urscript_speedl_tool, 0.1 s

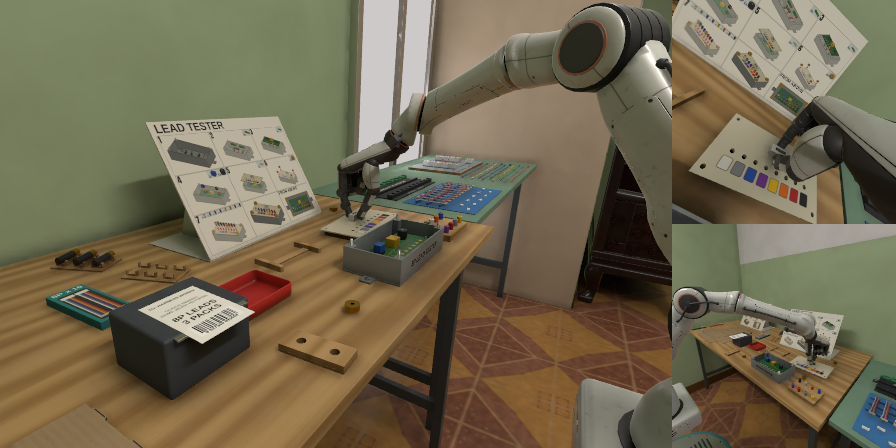R 55 277 971, -6 100 3, -86 -7 50, 2, tips 22 49 176, 23 82 178, 9 63 89, -15 60 80, -31 60 72. Base. Camera 317, 1 31 95, 100 -2 0

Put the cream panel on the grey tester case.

speedl(in_tool([0.001, 0.005, -0.091, 0.00, 0.00, 0.00]), a=5)
rq_move(255)
set_thumb([0.010, 0.020, -0.010])
set_index([0.010, -0.020, -0.010])
set_middle([0.000, 0.000, 0.000])
set_ring([0.000, 0.000, 0.000])
set_little([0.000, 0.000, 0.000])
set_base([0.000, 0.000, 0.00])
